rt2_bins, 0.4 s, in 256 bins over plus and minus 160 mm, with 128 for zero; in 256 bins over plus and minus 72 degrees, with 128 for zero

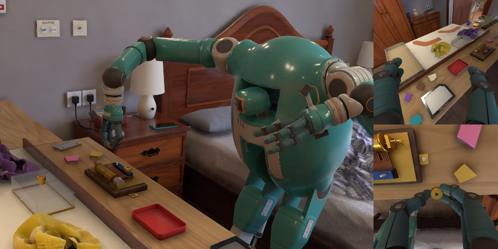R 448 -353 68, 1 1 -100, -2 -100 -1, 15, tips 0 -17 145, 12 16 146, -12 15 146. L 445 309 307, 76 -50 -41, -61 -78 -17, 126, tips 0 75 145, 12 -74 147, -12 -74 147. Base. Camera 1176 919 630, -61 -73 -31, -78 62 7

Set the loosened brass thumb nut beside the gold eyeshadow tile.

0 127 123 97 128 129 76 255 128 128 128 128 128 128 128 128 128 128 128 128 128 128 128 0 128 128 128 128 128 128 128 128 128 128 128 128
